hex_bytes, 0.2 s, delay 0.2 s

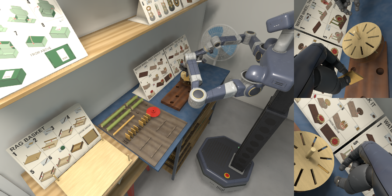R 414 789 1312, -4 100 2, -97 -4 24, 5, tips 16 32 125, 16 61 125, 7 44 71, -10 40 64, -22 40 57. L 291 754 1088, 2 100 1, -7 1 -100, 0, tips 15 -38 124, 17 -54 126, 6 -44 68, -9 -41 61, -21 -40 55. Base. Camera 990, -2 67 74, 100 2 0

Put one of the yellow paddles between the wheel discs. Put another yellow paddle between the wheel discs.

75970C7EC819819657F0B8008008008008008008007FF80D8008008007FD7F980D85E6C381980D81663DFFF800800800800800800800800800800800800800800800800800800
